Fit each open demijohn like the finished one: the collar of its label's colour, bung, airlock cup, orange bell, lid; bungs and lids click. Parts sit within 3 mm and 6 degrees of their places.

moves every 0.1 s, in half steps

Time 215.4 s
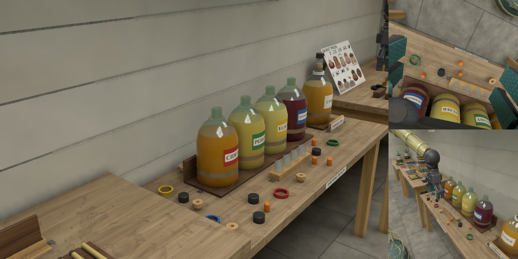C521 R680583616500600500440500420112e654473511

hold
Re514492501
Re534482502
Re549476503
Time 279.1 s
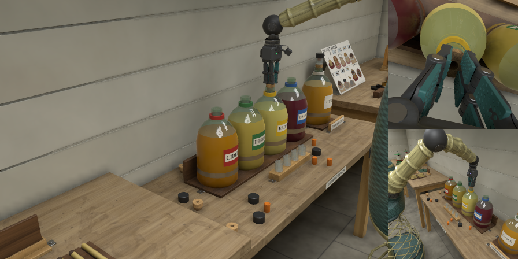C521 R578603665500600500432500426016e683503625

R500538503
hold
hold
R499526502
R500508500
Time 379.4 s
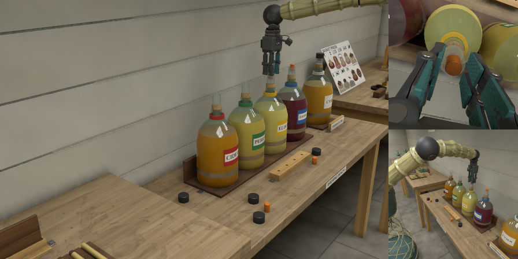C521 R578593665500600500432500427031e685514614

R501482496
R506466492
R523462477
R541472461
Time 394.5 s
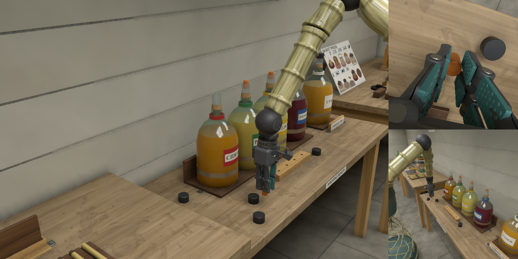C521 R551662543499600500432500427017e619510573

R479398527e560470534
R478402531
R476402534
R476400534e548478520
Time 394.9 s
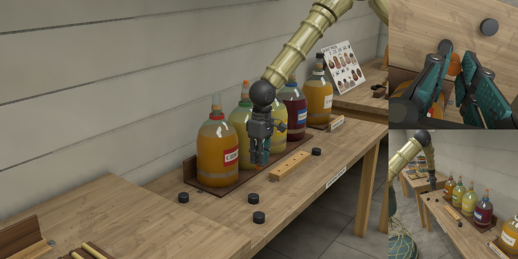C521 R546640549500600500432500427017e632503578

R474402536e544482519
R473406537e537484514
R471406541e533486510
R471406541e528488507
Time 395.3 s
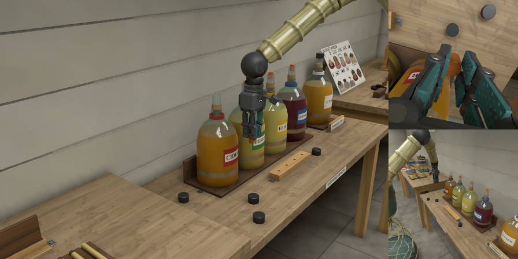C521 R540619558500600500432500427017e641499582

R470406545e522490504
R467412545e515494504
R463414550e508498503
R462416552e502500501
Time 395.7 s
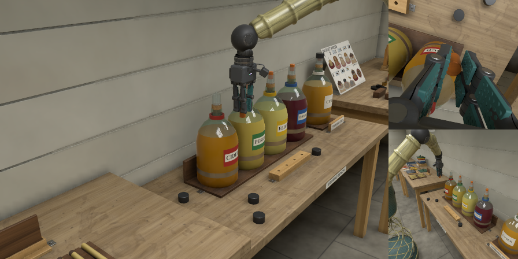C521 R533599568500600500432500427017e644498583

R461418556e494504501
R458424561e484508500
R453436567e474516500
R449450572e466526501
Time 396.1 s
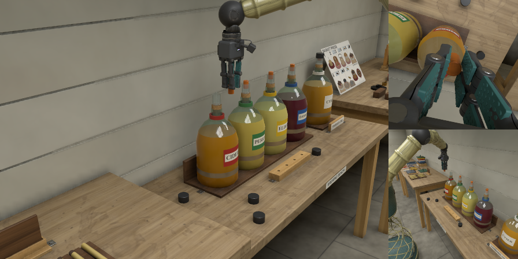C521 R524582581500600500432500427017e642499583

R450470570e460532502
R456490562e459534504
R470508542
R482516524
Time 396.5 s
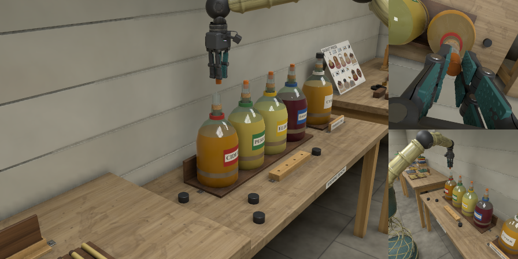C521 R515578594500600500432500427017e634506584

R491512511
hold
hold
hold
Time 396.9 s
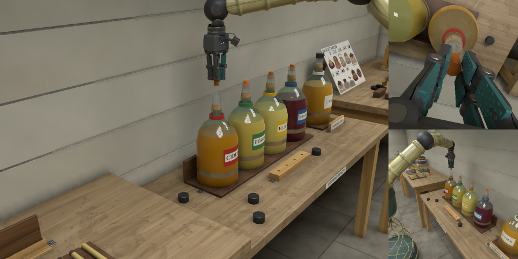C521 R514580596500600500432500427017e633507584

R500518497
R498534499
R498536499
R500526500
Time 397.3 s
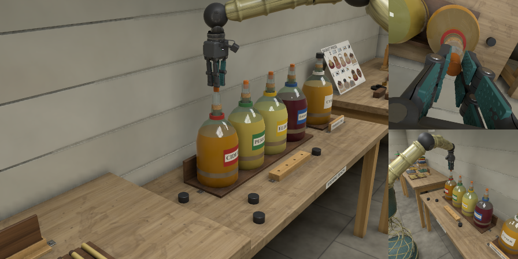C521 R513586596500600500432500427017e632509585

R501522498
R501526498
R500530500e497512510
R500530500e497512510
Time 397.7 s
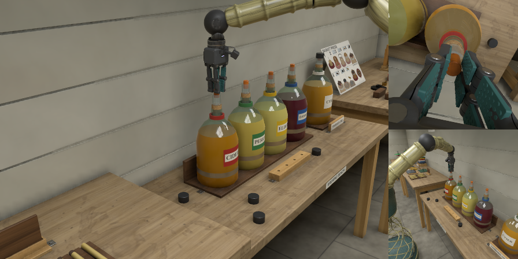C521 R514592595500600500432500427017e632511586

R500518500e498508506
hold
hold
R500502500500500500514
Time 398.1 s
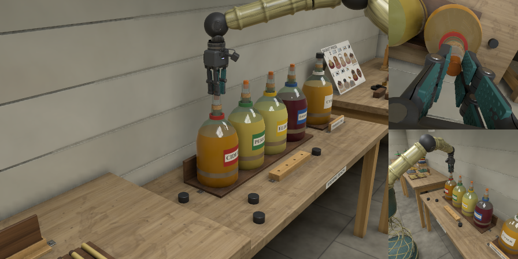C521 R514593595500600500432500427017e631511587

hold
hold
hold
R500498500
hold
